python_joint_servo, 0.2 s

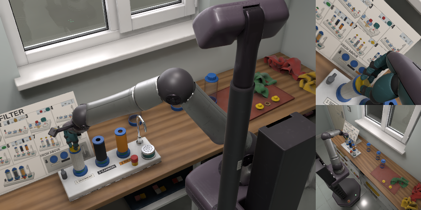R joints -71 38 -25 85 -21 33 64, 473 452 982, 2 5 -100, 99 12 3, 9, tips 15 32 124, 25 55 126, 6 57 126, -10 43 56, -22 42 51. Torso joints 667. Base. Camera -507 595 1868, 70 -37 -61, -49 -87 -4
arm.servo_j([-1.235, 0.668, -0.429, 1.476, -0.364, 0.569, 1.115])
arm.gripper.move(0.009)
arm.move_thumb(0.015, 0.032, 0.124)
arm.move_index(0.025, 0.055, 0.126)
arm.move_middle(0.006, 0.057, 0.126)
arm.move_ring(-0.010, 0.043, 0.056)
arm.move_little(-0.022, 0.042, 0.051)
torso.move(0.667)
base.move(0.000, 0.000, 0.000)

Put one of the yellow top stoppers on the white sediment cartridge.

arm.gripper.move(0.000)
arm.move_thumb(0.016, 0.041, 0.122)
arm.move_index(0.023, 0.050, 0.124)
arm.move_middle(0.006, 0.053, 0.123)
arm.move_little(-0.022, 0.041, 0.051)
